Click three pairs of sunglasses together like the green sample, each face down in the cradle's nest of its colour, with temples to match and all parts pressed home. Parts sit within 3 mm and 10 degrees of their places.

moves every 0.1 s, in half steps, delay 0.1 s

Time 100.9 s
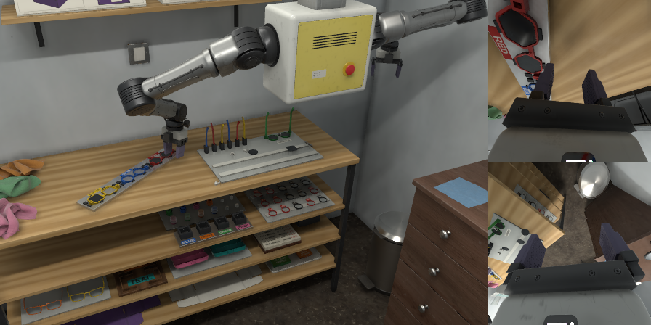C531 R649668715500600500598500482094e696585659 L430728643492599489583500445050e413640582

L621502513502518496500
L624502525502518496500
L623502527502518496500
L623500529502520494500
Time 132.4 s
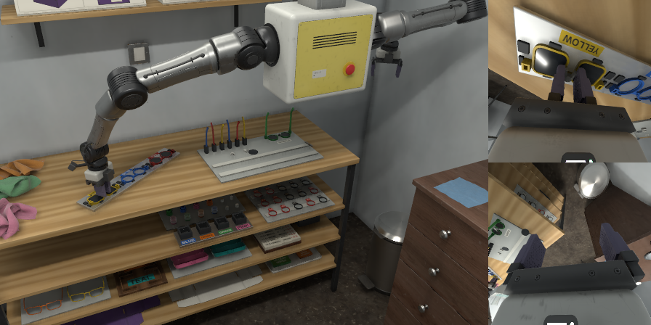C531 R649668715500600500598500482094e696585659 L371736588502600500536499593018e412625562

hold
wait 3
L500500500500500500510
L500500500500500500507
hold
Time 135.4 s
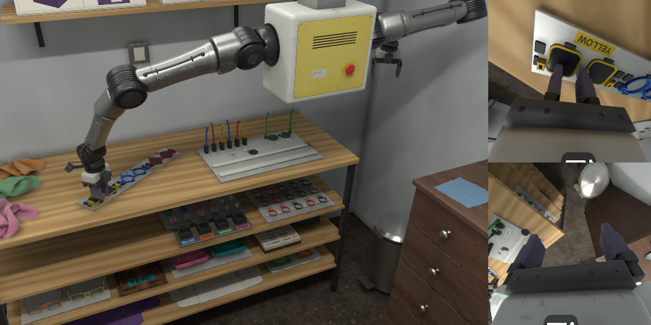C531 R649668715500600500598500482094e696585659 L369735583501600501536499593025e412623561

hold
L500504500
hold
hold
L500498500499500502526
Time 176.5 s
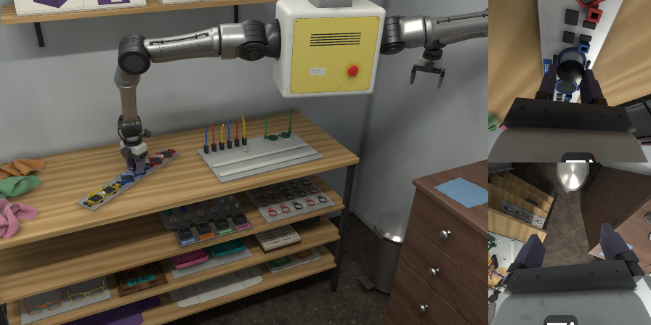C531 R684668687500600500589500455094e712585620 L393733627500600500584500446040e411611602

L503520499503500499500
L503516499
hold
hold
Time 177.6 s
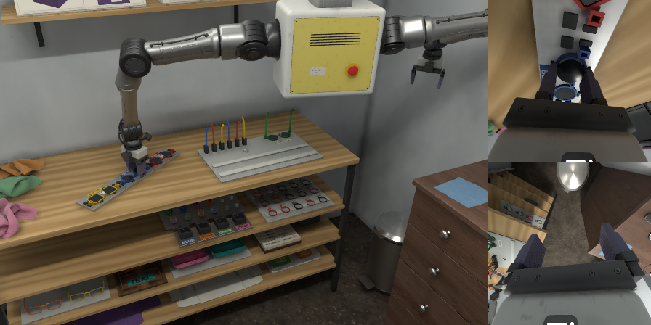C531 R684668687500600500589500455094e712585620 L393737627500600502584501446043e411614603

hold
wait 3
L506494496497500503500
L513490490491500505500
L521490481485500509500
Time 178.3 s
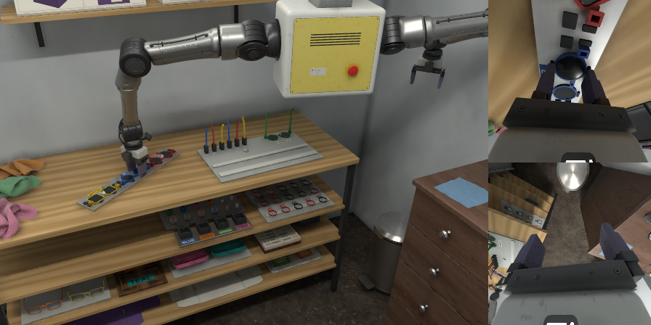C531 R684668687500600500589500455094e712585620 L394737626500600501584501446046e411614603

L524496475480498511500
L519506482485498509500
L510514491493500506500
hold
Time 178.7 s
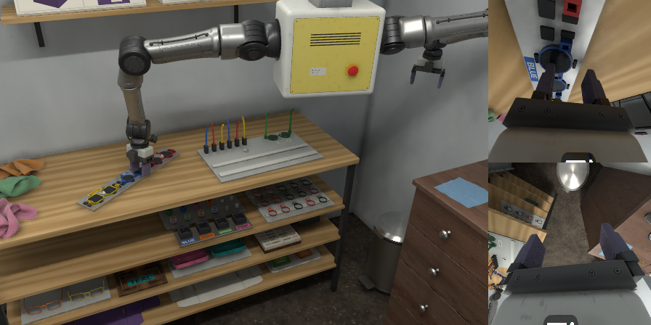C531 R684668687500600500589500455094e712585620 L398736622493599490585500447046e411613602

hold
L501504498498500499500
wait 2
L501510498
L501516498
L503522499
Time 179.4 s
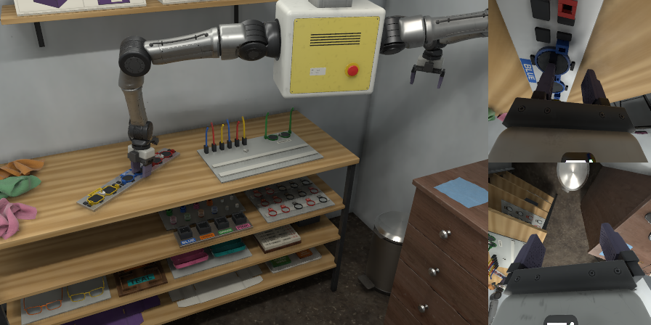C531 R683668687500600500589500455094e712585620 L398737622492599489584501446046e411613603

L503526499
L503526499
L503524497
L503514497
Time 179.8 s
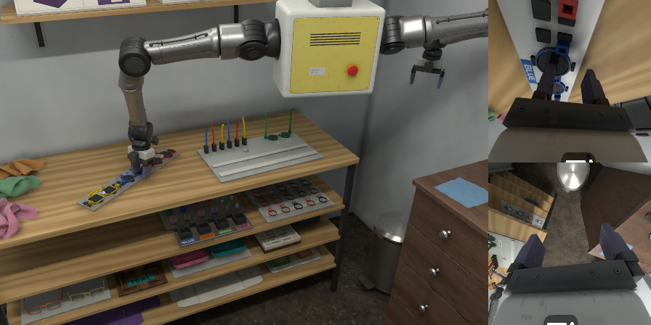C531 R683668687500600500589500455094e712585620 L398737622492599491584502446045e411614603

L503504497
L503502499
L503502499
hold
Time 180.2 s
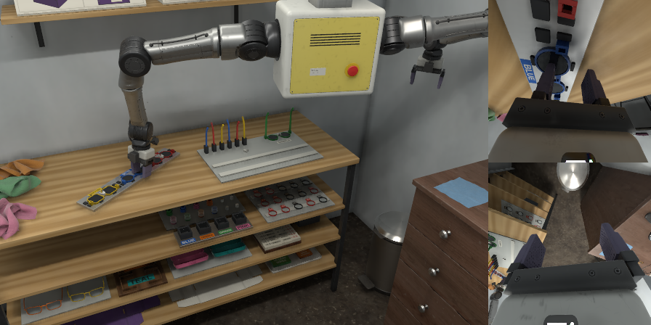C531 R683668687500600500589500455094e712585620 L398737622492599490584501446046e411614603

hold
L503496499498500499495
L504486500
L512472503500494500500
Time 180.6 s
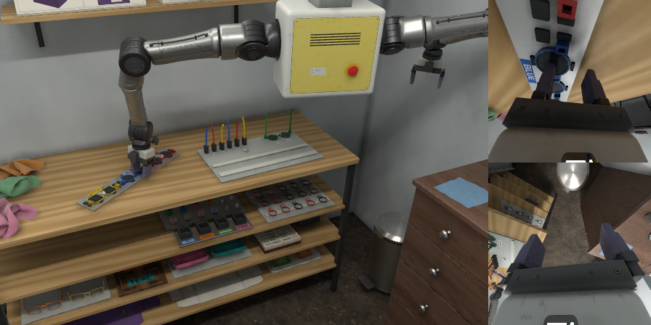C531 R684668687500600500589500455094e712585620 L398737622492599489584501446046e411613603

L526462509502484501495
L554464521504472502500
L581472530506462502495
L602486537507452503500
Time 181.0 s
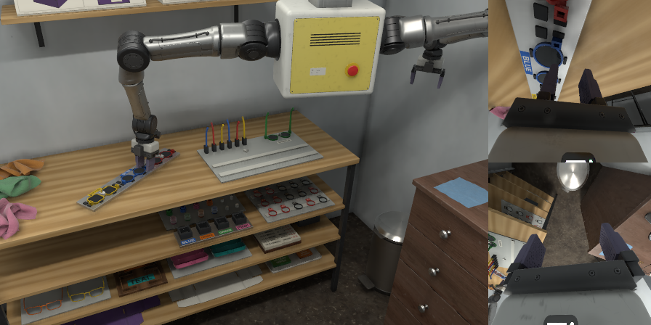C531 R683668687500600500589500455094e712585620 L404730624492599489590502456037e411608600

L611496540508444501495
L619502543508440501500
L619502543506440502500
L619502543506440502500
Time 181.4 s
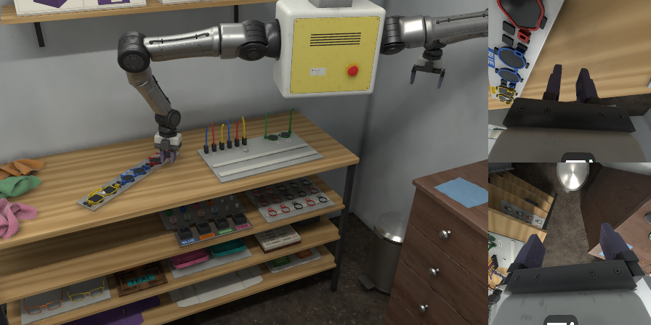C531 R684668687500600500589500455094e712585620 L427728633494599492600505493027e411610602

L618500545506440501500
L617500542506440501500
L617502542506440501500e513562551
L619502543506440501500e518568558
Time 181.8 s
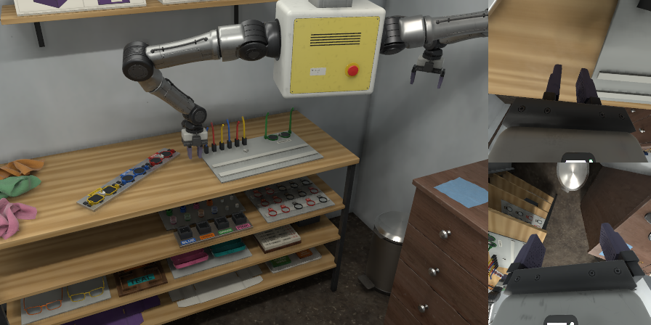C531 R684668687500600500589500455094e712585620 L452728642496600494594506535027e412621610

L618500545506440501500e526574561
L617500542505440498500e534578558
L617500542505440498500e543584558
L618500545505442498500e552586557
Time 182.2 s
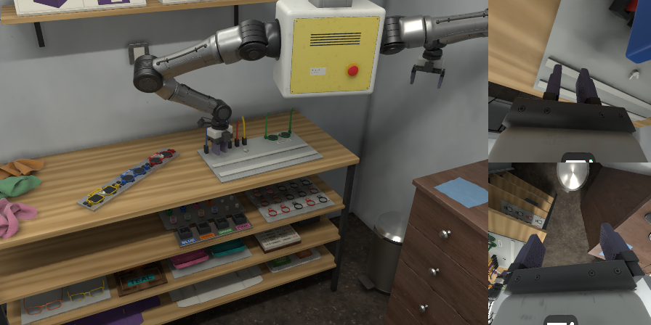C531 R684668687500600500589500455094e712585620 L477728651498600497570504571027e417636622

L613502547504442500500e559586556
L593502553503448499500e557572551
L568502560503458497500e548552545
L536508559503472499500
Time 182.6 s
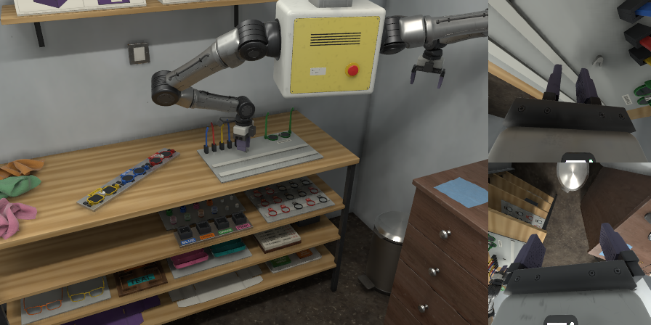C531 R684668687500600500589500455094e712585620 L500728661499600499536501593027e428654634

L512514549501486498500
L498516530500494500500
L496514514
L498510504
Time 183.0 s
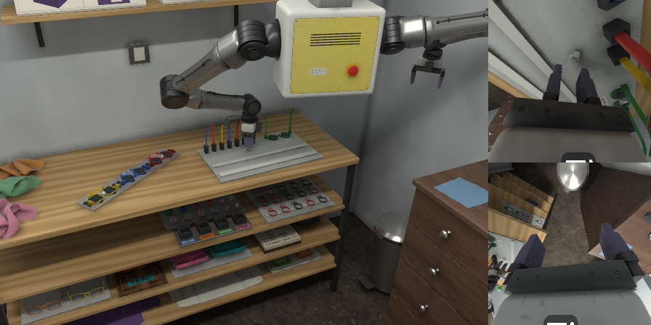C531 R684668687500600500589500455094e712585620 L504730671500600500522500597027e434658639

hold
hold
hold
hold
L495508502500498500500
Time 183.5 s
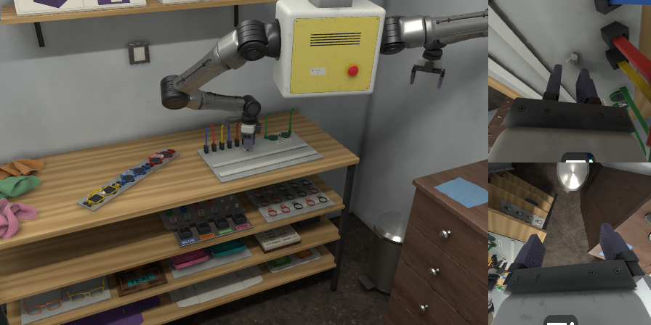C531 R684668687500600500589500455094e712585620 L504732672500600500522500597027e434659639

L491516505500496500500
L489524504500496500500
L492528503
L497528503500498500500
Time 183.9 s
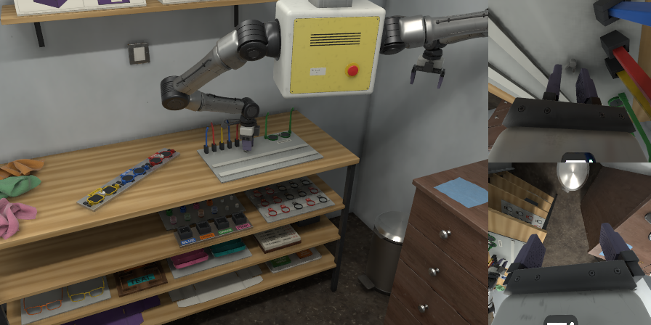C531 R684668687500600500589500455094e712585620 L502735672500600500520500598027e434659639

L499522502
L500512500
hold
hold
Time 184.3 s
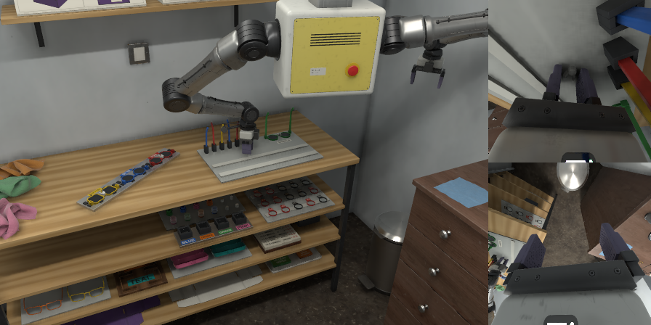C531 R684668687500600500589500455094e712585620 L502739673500600500519500598027e435661638

hold
L500500500500500500495
hold
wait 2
L500500500500500500495
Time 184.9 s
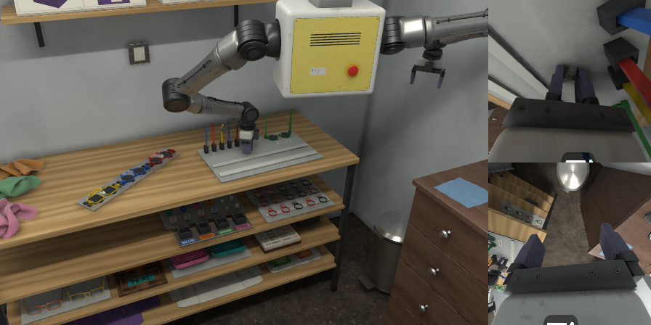C531 R684668687500600500589500455094e712585620 L502739673500600500519500598022e435661638

hold
L500500500500500500495
hold
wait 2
L500490500
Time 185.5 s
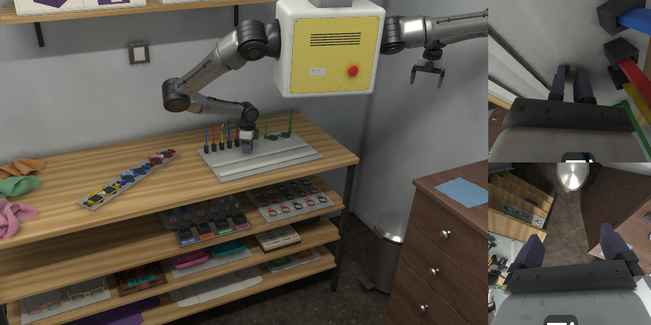C531 R684668687500600500589500455094e712585620 L502739672500600500519500598018e435661638

L501480498
L504466491e488486502
L507456479500502500500e486482498
L499456462500514500500e477476488
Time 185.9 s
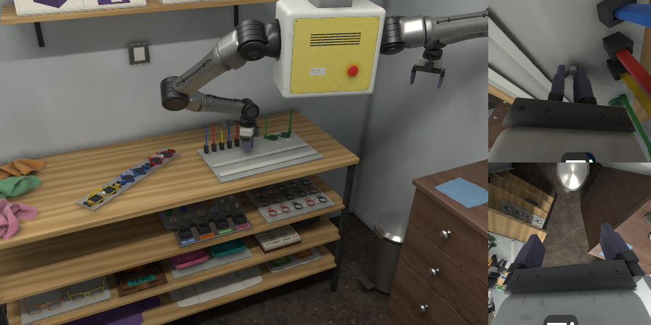C531 R684668687500600500589500455094e712585620 L502734671500600500520500598018e434659638

L485466450500526500500
L458482447500544500500
L436494453498558499500
L423500462498566499500
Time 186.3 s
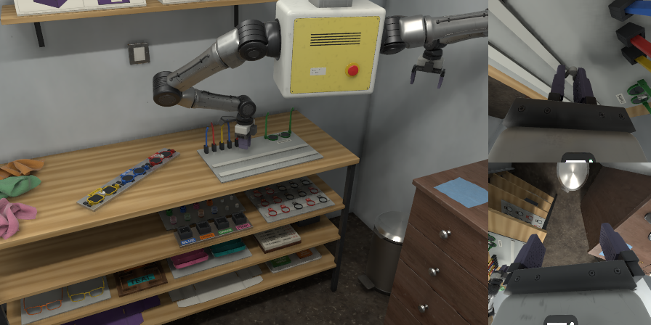C531 R684668687500600500589500455094e712585620 L497728661500600500543500590018e428653634

L419500470500568500500
L417500471500568500500
L415500470500568500500
L414500472500568500500
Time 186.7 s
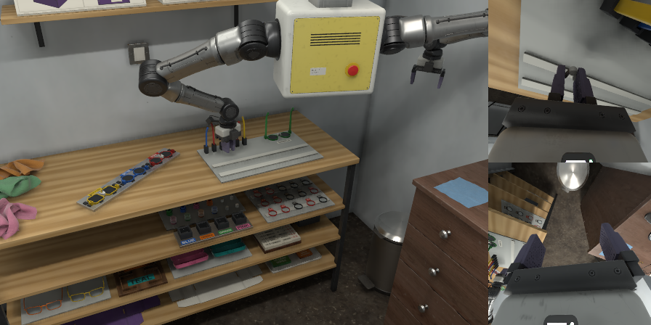C531 R684668687500600500589500455094e712585620 L480728654500600500580500560018e419640625

L416500472500568500500
L416500472500568500500
L417500471500570500500
L417500471500570500500
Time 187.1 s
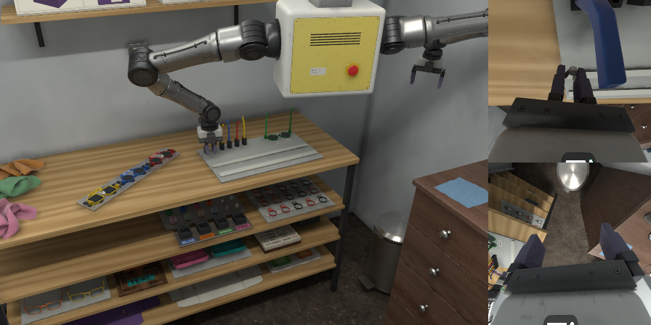C531 R684668687500600500589500455094e712585620 L462728648501600500599499514018e413627616

L416500472500568500500
L416500472500568500500
L417500471502568501500
L417500471502570501500
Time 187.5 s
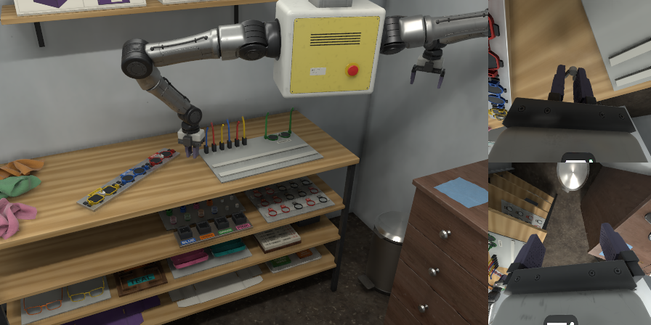C531 R684668687500600500589500455094e712585620 L445728642501600500594499465018e411617608

L417500471499570502500
L416500472499570502500
L416500472500568500500
L417500471500568500500
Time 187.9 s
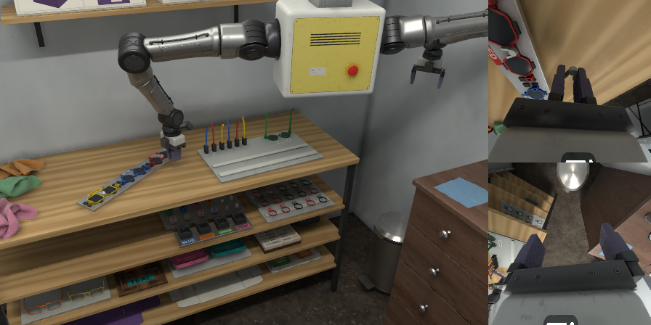C531 R684668687500600500589500455094e712585620 L427728636500600500565500424018e411610602

L417500471500570500500
L418500473500568500500
L420500474500566500500
L422500475500566500500
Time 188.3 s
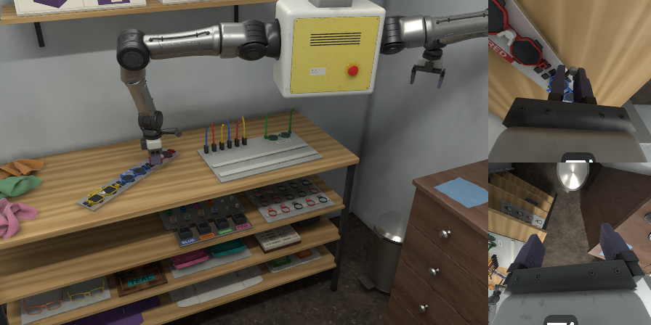C531 R684668687500600500589500455094e712585620 L409728630501600500523500403018e411607599

L426500475502564501500
L434500476502556501500
L443504480500548500500
L458510486500536500500
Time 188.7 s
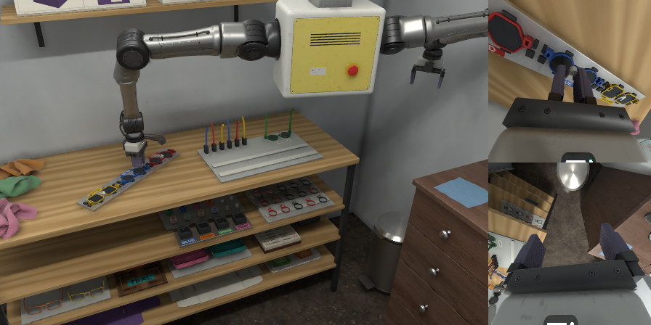C531 R684668687500600500589500455094e712585620 L395728625501600500480501402018e411606598

L471516492500524500500
L485518495499514502500
L494516498
hold
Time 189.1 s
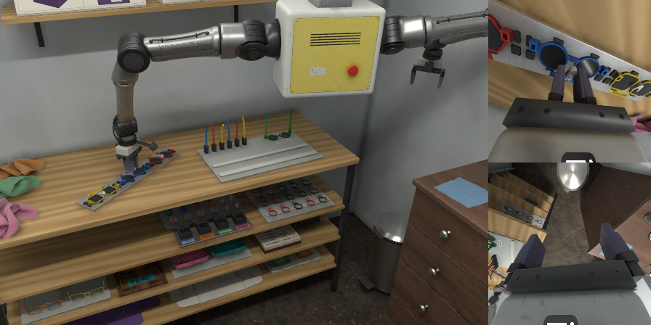C531 R684668687500600500589500455094e712585620 L389731623500600500465500406018e411609600

hold
hold
L500500500
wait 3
L500508500497500497500
L502514501494500493500
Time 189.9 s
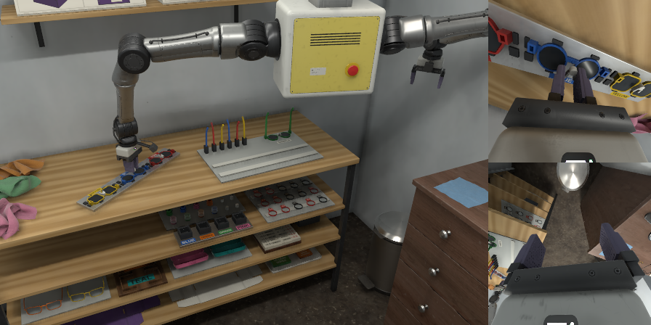C531 R684668687500600500589500455094e712585620 L389732623500600500465500406018e411610601

L504516502
L502514501496500498500
L501510498
L498506499
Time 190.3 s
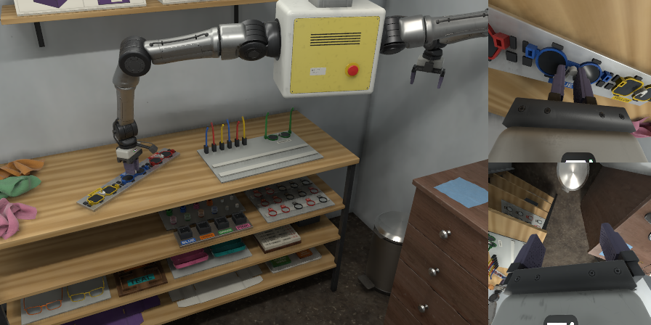C531 R684668687500600500589500455094e712585620 L390735623503600497465498406018e411613603

L498504499
L500506500
hold
hold
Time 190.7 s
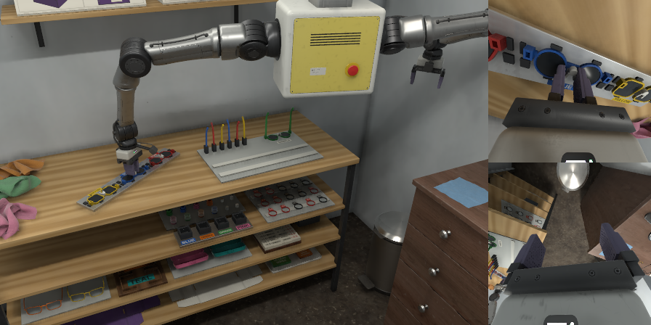C531 R684668687500600500589500455094e712585620 L389736623503600496465498406018e411614604

hold
L500500500500500500510
L502500501500500500507
hold
L500500500
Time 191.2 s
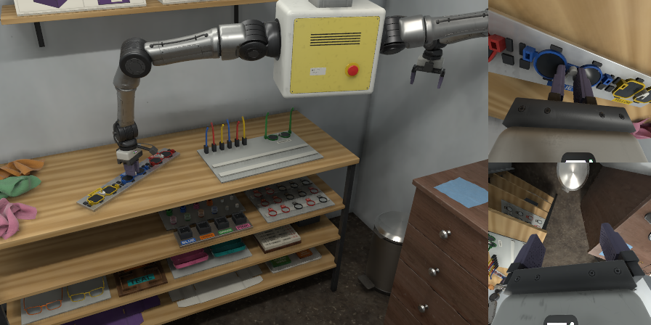C531 R684668687500600500589500455094e712585620 L390737623503600496465498406022e411615604

hold
hold
L500498500
L500490500
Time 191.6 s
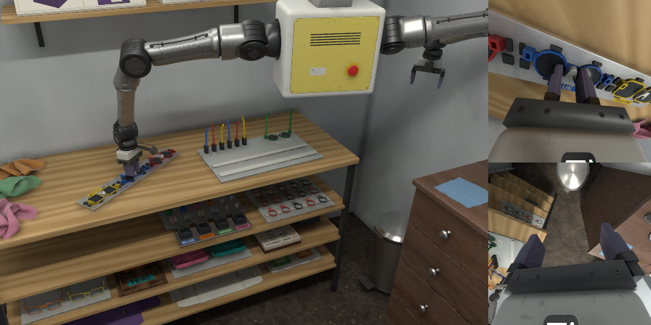C531 R684668687500600500589500455094e712585620 L390737623503600496465498406025e411615604

L501482503502500501500
L511484509505500504500
L523492517507500505500
L521504516505500504500
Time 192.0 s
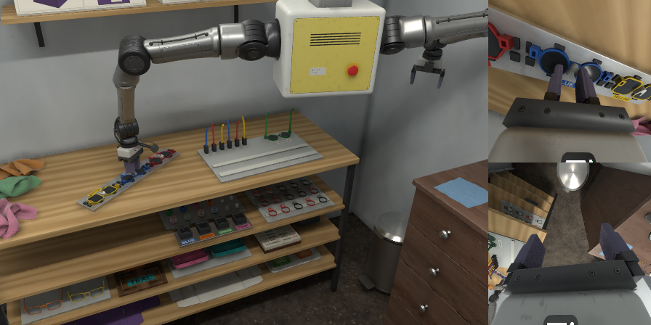C531 R683668687500600500589500455094e712585620 L391734624501600498465499406025e411612602

L510512507
L502510501
hold
hold
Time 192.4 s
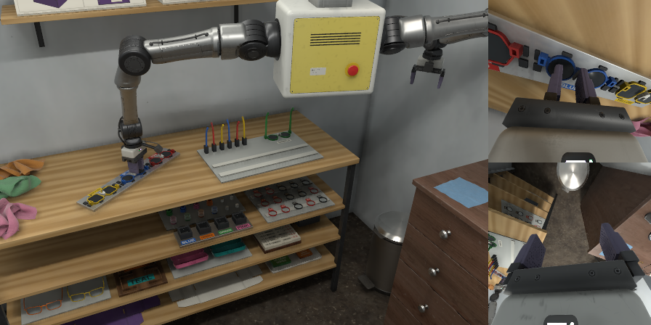C531 R684668687500600500589500455094e712585620 L393735626500600500465500406024e411612602

L502506501
L500512500
L502516501
L502520501
hold
L502518501
